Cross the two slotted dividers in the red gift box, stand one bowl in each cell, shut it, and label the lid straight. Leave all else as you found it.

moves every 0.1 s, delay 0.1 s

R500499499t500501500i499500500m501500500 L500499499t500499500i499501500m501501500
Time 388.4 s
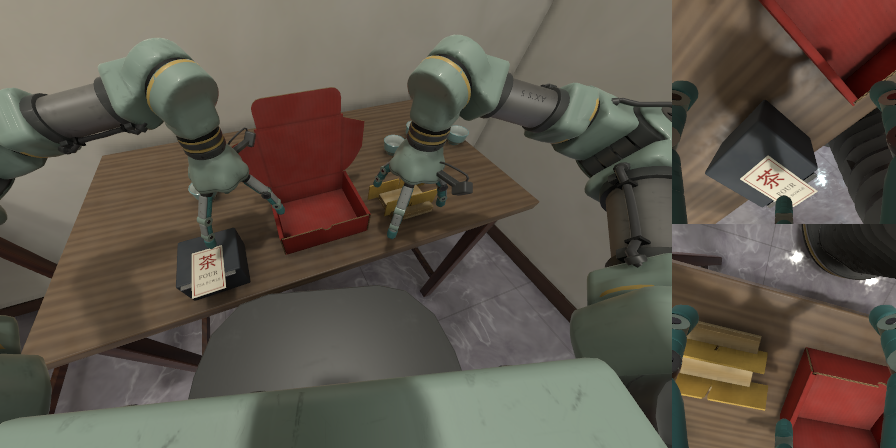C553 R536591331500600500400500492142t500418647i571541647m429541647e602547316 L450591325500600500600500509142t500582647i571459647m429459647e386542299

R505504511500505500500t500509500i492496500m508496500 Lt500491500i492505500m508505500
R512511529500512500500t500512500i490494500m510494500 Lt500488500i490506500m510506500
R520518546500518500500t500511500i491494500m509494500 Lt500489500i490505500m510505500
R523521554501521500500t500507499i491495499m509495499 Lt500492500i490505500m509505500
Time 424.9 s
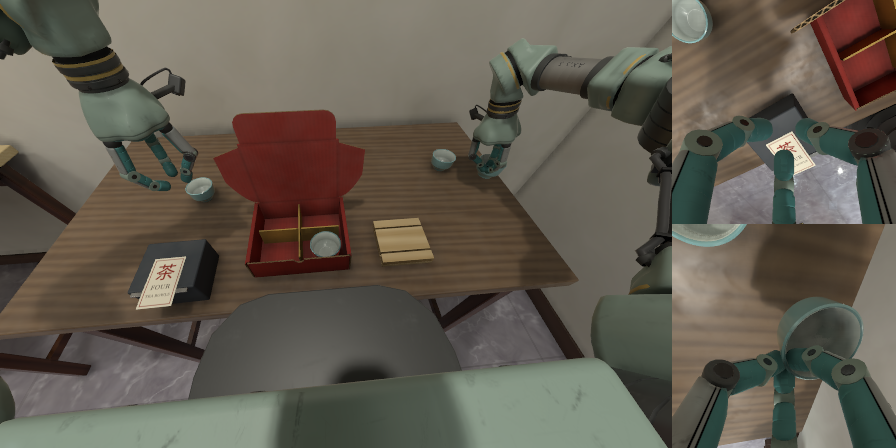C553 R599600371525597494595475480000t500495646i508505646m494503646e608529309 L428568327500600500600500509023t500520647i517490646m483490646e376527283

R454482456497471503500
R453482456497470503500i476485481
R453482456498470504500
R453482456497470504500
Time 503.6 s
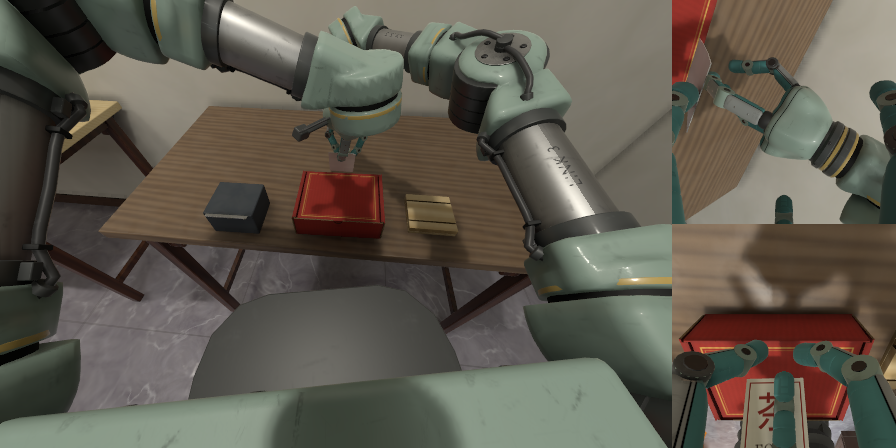C553 R507593376499599486583493444021t500479647i514508647m485509647e550532328 L505561364496555584419449529142t500582647i570459646m429459647e441506309

Rt500503500i499500500m501499500
Rt500506498i494496497m507496497 Li500500501
Rt500513494i487492491m513493491
Rt500501500i502501500m499501500
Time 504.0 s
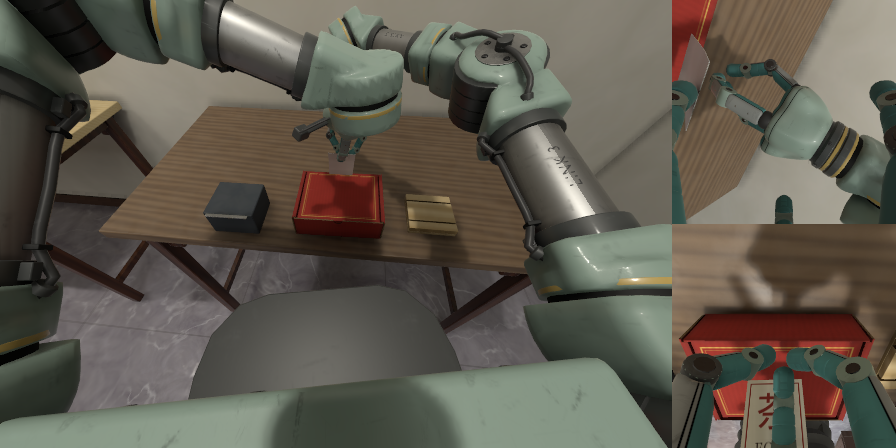C553 R507593376499599486583493444001t500488644i506503643m494503643e550532328 L505561364496555584419449529142t500582647i571459646m429459647e441506309

Rt500496503i508505504m492505504
hold
hold
hold
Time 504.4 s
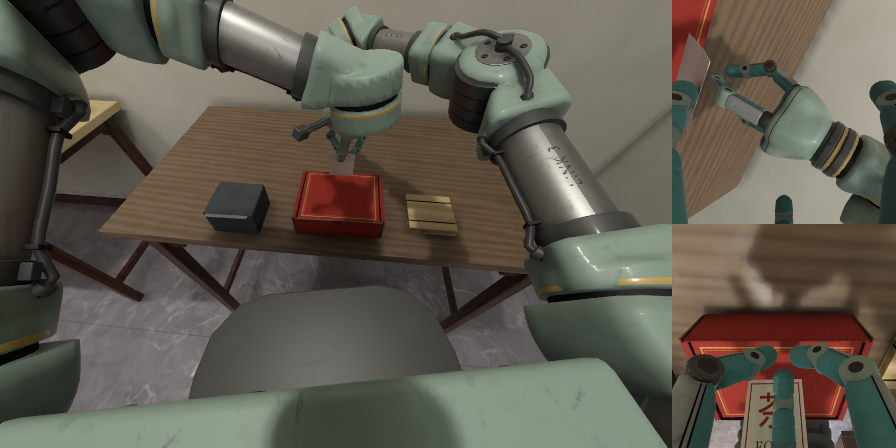C553 R507593376499599486583493444015t500484646i513507646m487507647e550532328 L505561364496555584419449529142t500582647i571459647m429459647e441506309

hold
hold
hold
hold
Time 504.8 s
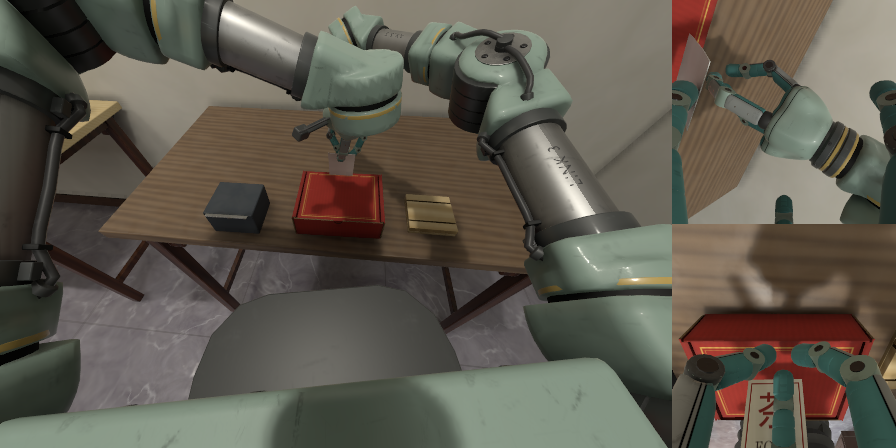C553 R507593376499599486583493444016t500484647i514508647m486508647e550532328 L505561364496555584419449529142t500582647i571459647m429459647e441506309

R499498497 L499507498501500500500
L499515498502501499500
R499499496 L499519496
R499499497 L499516494
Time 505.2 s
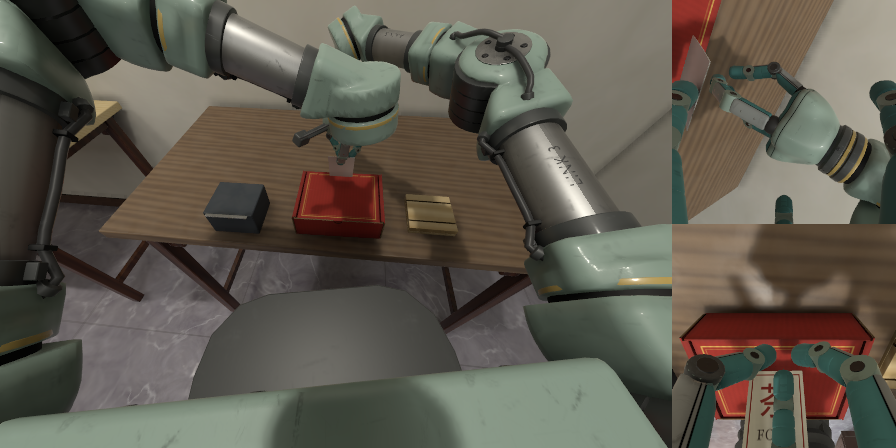C553 R506593376499599486583493444016t500484647i514508647m486508647e550532328 L505565364497554584419449529142t500582647i571459647m429459647e441509310

L498512490499500500500
L499510486498500500500
R499500496499500500500 L499511484496500500500
R498503492498500500500 L499513485495500500500
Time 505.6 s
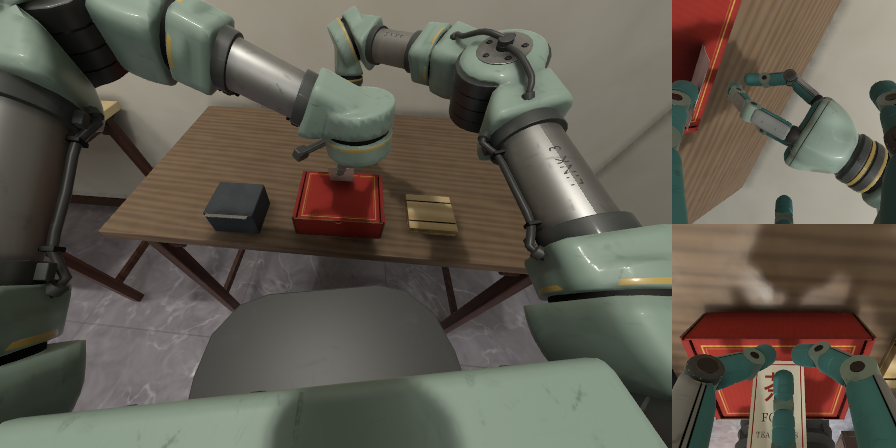C553 R506593376499599486583493444016t500484647i514508647m486508647e550532328 L504569360497555583419450530142t500582647i571459647m429459647e441510311

R497506487495500500500 L499516488494500500500
R496508483492500500500 L499517491494500501500
R496509479489500501500 L499518495494500501500
R495511475489500501500 L499518497493500501500
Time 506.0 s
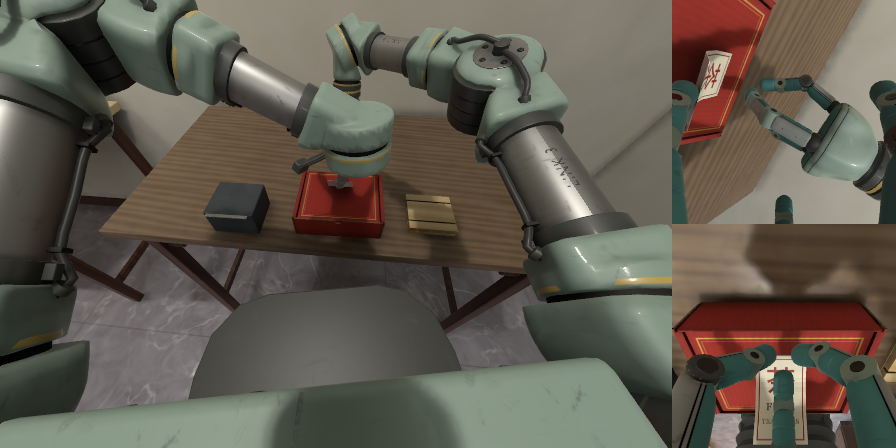C553 R505596371498597478583489445016t500484647i514508647m486508647e549534328 L504576357496561579419451534142t500582647i571459647m429459647e442513312

R495511474489500501500 L499517498493500500500
R496510476491500500500 L500515498493500500500i500499500
R497509481493500500500 L500514499494500500500
R498509486495500500500 L500513499494500500500
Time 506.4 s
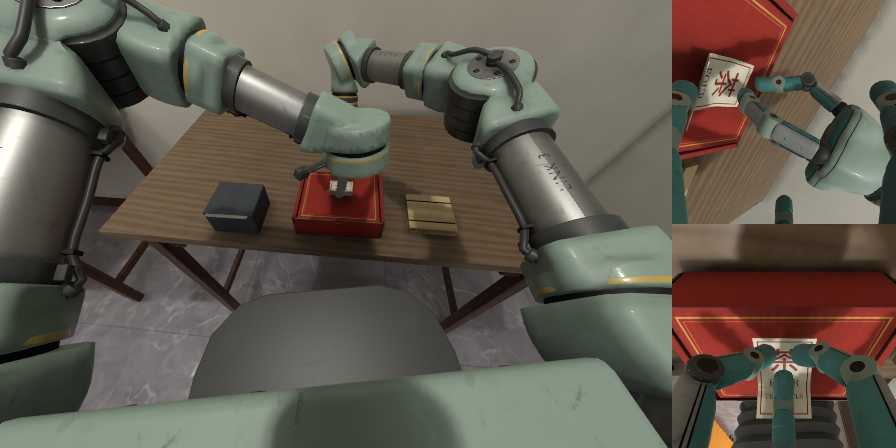C553 R503600363498594467583483446016t500484647i514508647m486508647e550537329 L504582356496567574420454538142t500582647i572459647m429459647e441517314

R499508491 L500509500i499500500
R500507495 L500505499
hold
hold
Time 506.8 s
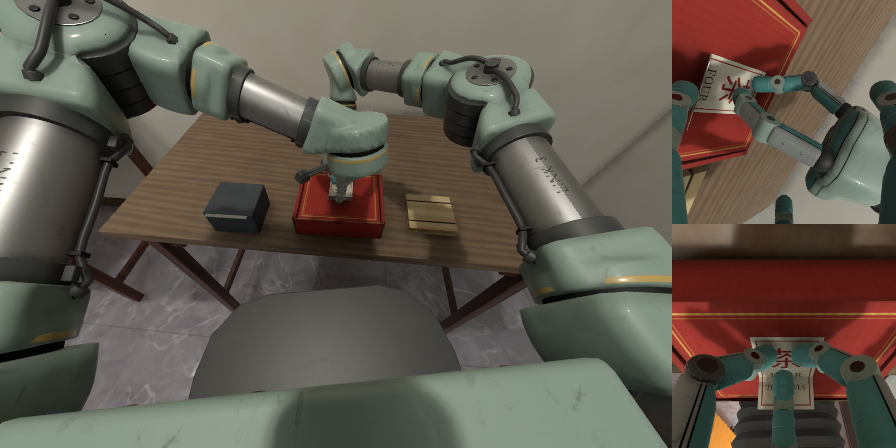C553 R503602361497593464583482447015t500485646i514508646m486508647e551538329 L504585356496570572420455539142t500582647i571459647m429459647e441520315

R501497497499500500500
R501493495498500500500
R500493488496500500500
R499495482496500500500
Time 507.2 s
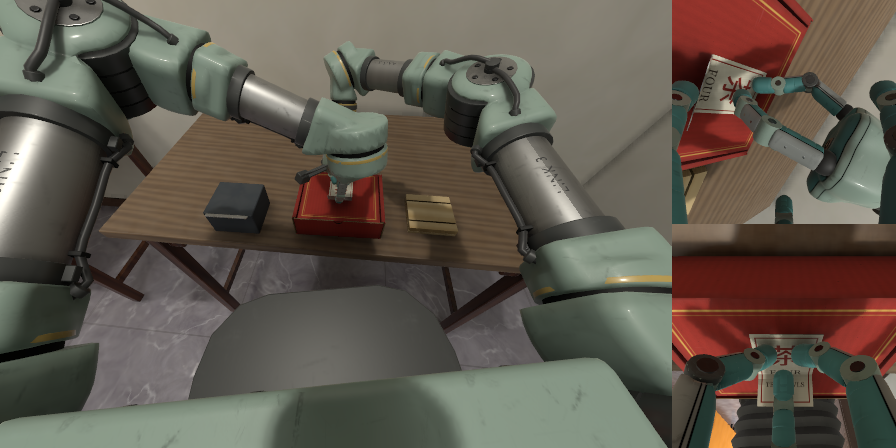C553 R503601360497593462583481447016t500484646i514508647m486508647e551538329 L504585356496570572420455539142t500582647i571459647m429459647e441520315

R499502482496500501500
R499506488497500501500
R500508494
R500506497498500500500
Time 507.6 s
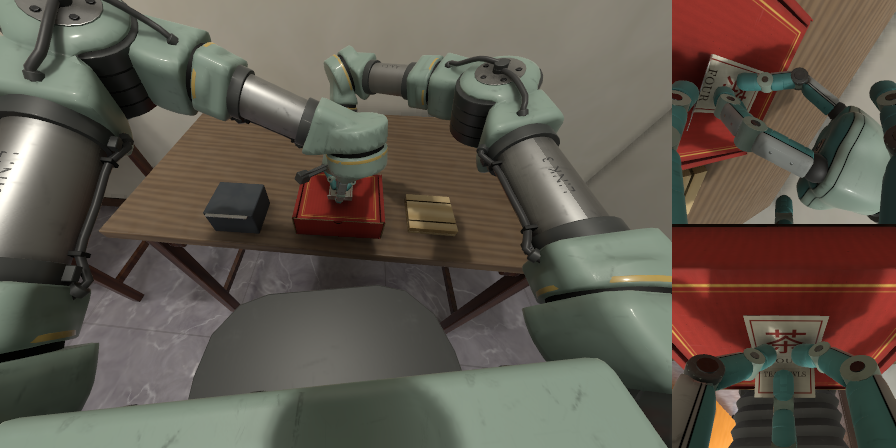C553 R503602355496591459583480448015t500485646i514508646m486508647e553539329 L504585356496570572420455539142t500582647i571459647m429459647e441520315

R500504498
hold
hold
hold
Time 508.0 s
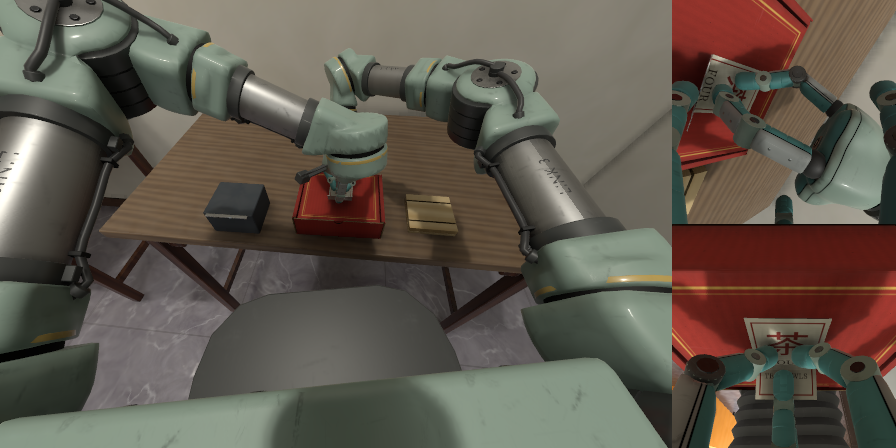C553 R503602356496591458583479448015t500486646i513508646m486508647e553539329 L504585356496570572420455539142t500582647i571459647m429459647e441520315

Rt500497502 L500501498496500501500
L500504498492500501500
L500506498489500501500i501499500
Rt500496502 L499508499488499501500
Ri502499501 L499508498488499501500
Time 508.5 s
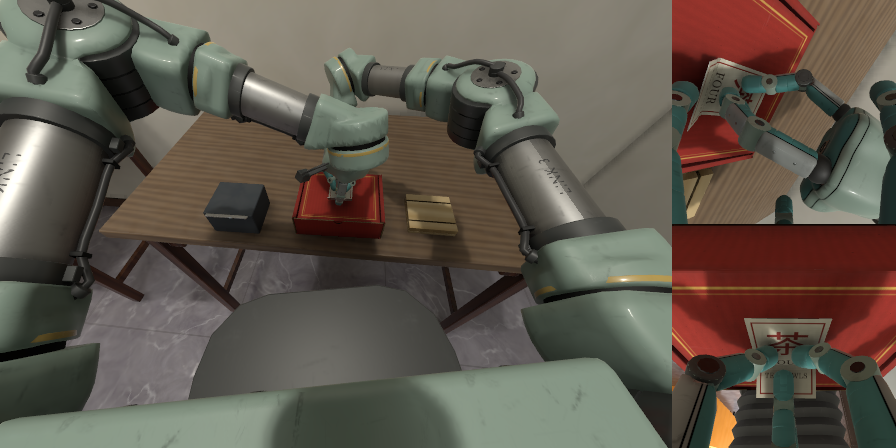C553 R503602356496591458583479448015t500486646i513508646m486508647e553539329 L504587356495576565420458543142t500582647i571458647m429459647e440521316

L499509498489500501500i499501500
Rt500495502 L500507498491500500500i499501500
L500506497493500500500
Rt500495503 L500503496495500500500
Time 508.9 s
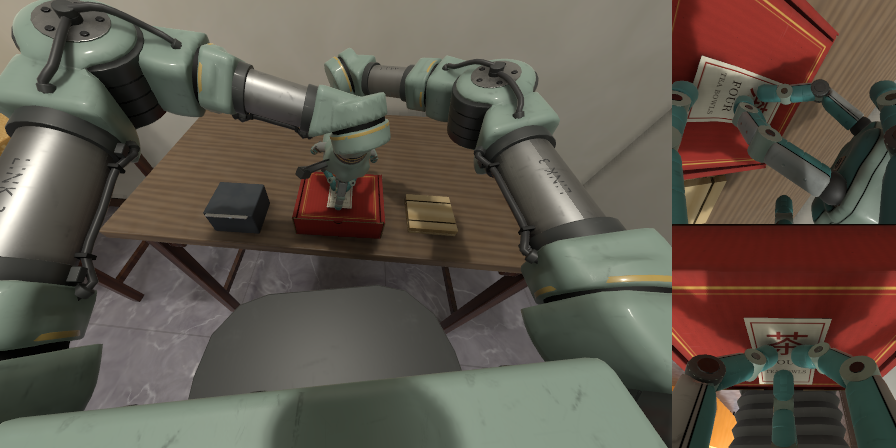C553 R503602356496591458583479448015t500485646i513508646m486508647e553539329 L504590355494583555420463548142t500582647i571459647m429459647e440524317

L500501496496500500500
Ri503499501 L500500497
Rt500494503 L499500498499500500500
hold
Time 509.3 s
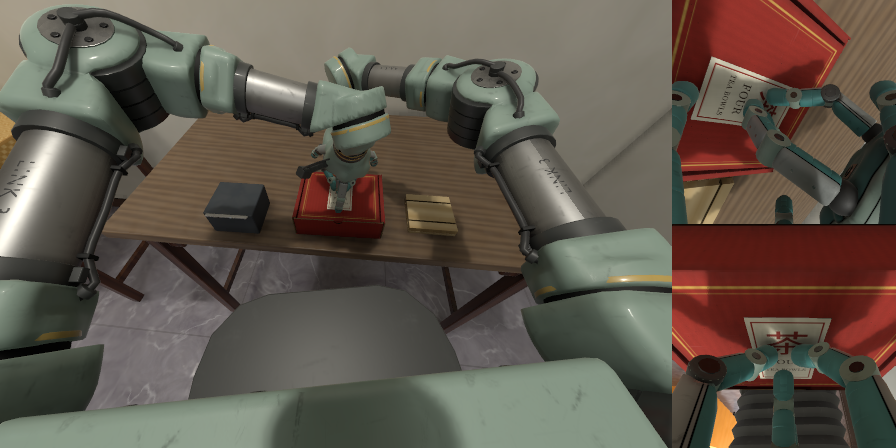C553 R503602356496591458583480448015t500485646i513508647m486508647e553539329 L504591354494586551420465549142t500582647i571459647m429459647e439525317

hold
Rt500493502 L500498499
L500497497
Ri503500501 L499491484e499491497
L497484468e497483494
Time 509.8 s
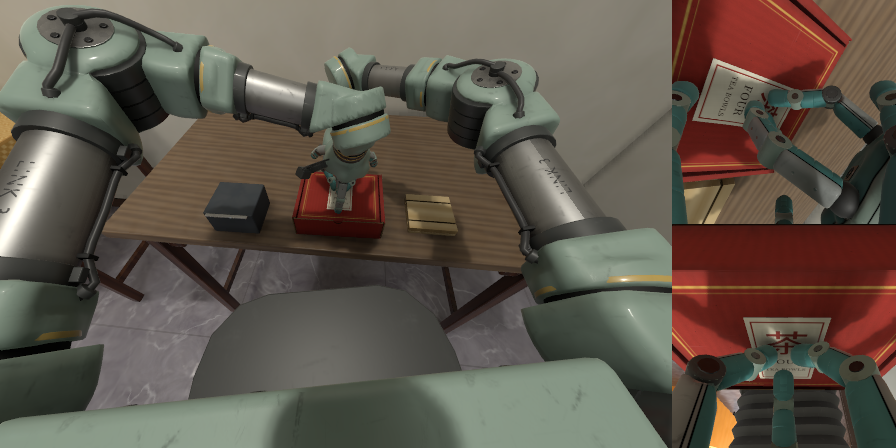C553 R503602356496591458583479448015t500485646i514507646m486508647e553539329 L504591354494586551420465549142t500582647i571459647m429459647e439524317

Rt500493503i503501501 L493478455e493476491
R500503498 L489476449
R500498497 L483477449
R500493495501500499500 L477478453
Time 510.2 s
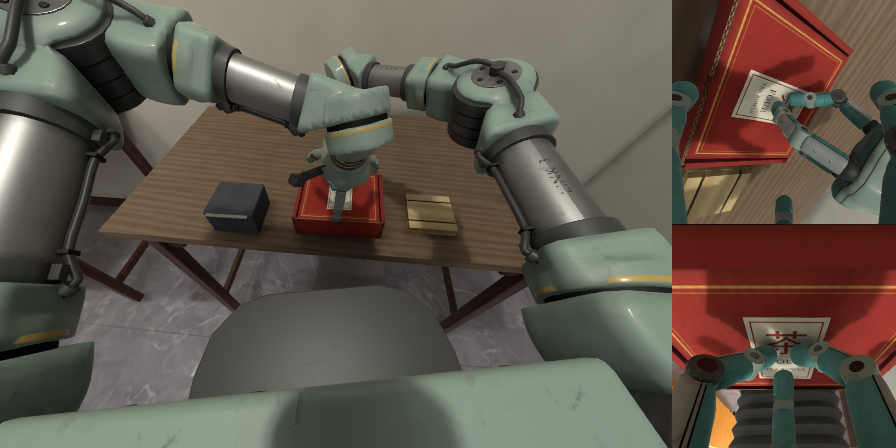C553 R503602356496591458583479448015t500485646i514507646m486508647e553539329 L501584339494585552420465549142t500582647i571459647m429459647e437515313

R499492488503500499500i502502502 L467481466
R498495481506500499500i499501500 L456484482
R498501482506500500500t500504499i498500499 L446488498
R499506488505500500500t500505498 L440490508
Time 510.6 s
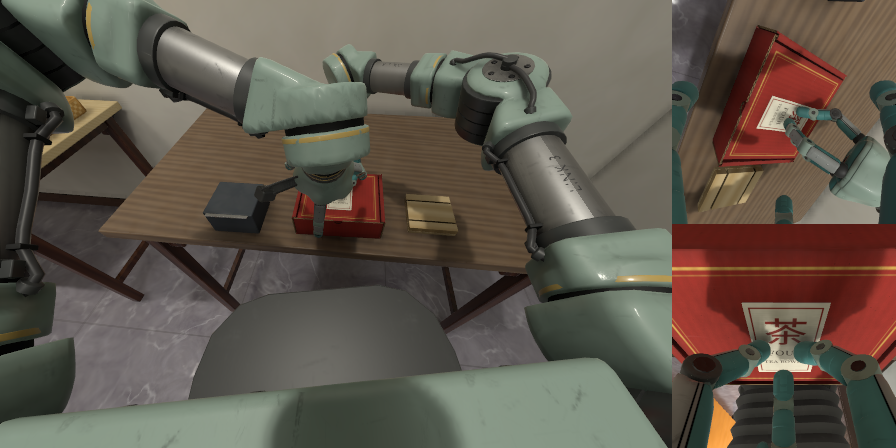C553 R502600352497592462583481447021t500478649i516509648m486508647e558537329 L489578328494585552420465549142t500582647i571459647m429459647e423510308

R499507495t500505498 L438492513
R500504498 L437492515
R501497498501500499500 L437492515
R501492495502500499500 L441492514
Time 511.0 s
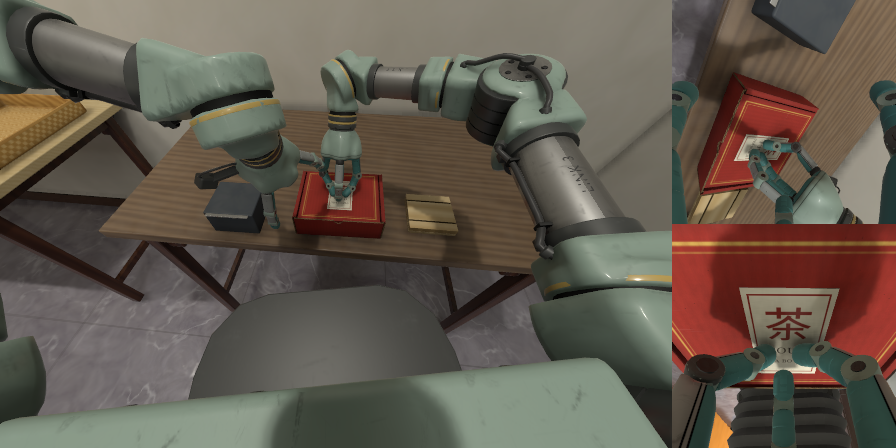C553 R502602350497594465583483447016t500484646i514508647m486508647e560537329 L468576333495586551420465550142t500582647i571459647m429459647e400513299

R500491483505500499500 L459494509
R499494472508500500500 L480496504e483502487
R499502472508500500500
R501508483506500500500
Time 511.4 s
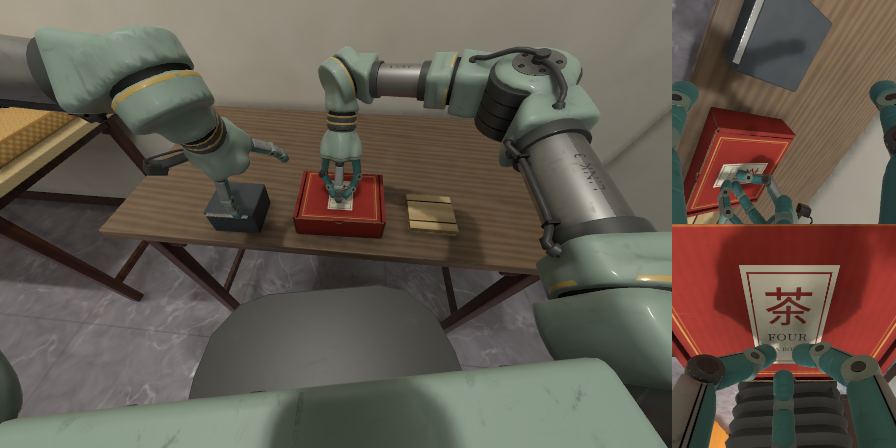C553 R502600344498596471583485446016t500484647i514508647m486508647e566535328 L455574336495586551420466550142t500582647i571459647m429459647e391514292

R501509494
hold
hold
hold
